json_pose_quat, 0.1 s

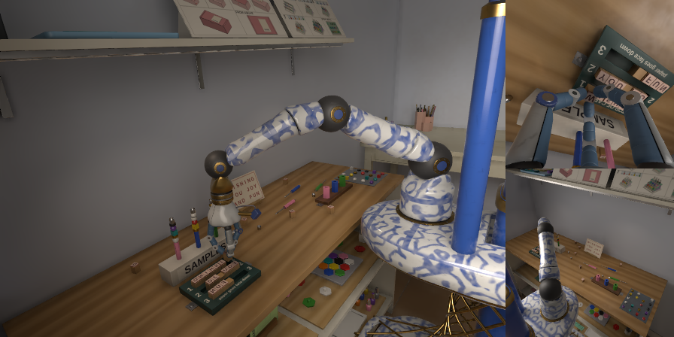R 450 472 59, -1 4 -100, 4 100 4, 15, tips 0 -14 144, 15 7 145, -15 7 145. Base. Camera -117 965 546, 63 -70 -32, -76 -64 -9
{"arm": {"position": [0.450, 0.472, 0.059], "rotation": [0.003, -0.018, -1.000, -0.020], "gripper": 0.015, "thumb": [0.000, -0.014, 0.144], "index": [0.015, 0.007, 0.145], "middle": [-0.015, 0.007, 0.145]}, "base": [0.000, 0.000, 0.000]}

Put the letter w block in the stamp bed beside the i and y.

{"arm": {"position": [0.452, 0.474, 0.055], "rotation": [-0.001, -0.018, -1.000, -0.023], "gripper": 0.000, "thumb": [0.000, -0.011, 0.143], "index": [0.006, 0.004, 0.141], "middle": [-0.006, 0.005, 0.141]}}
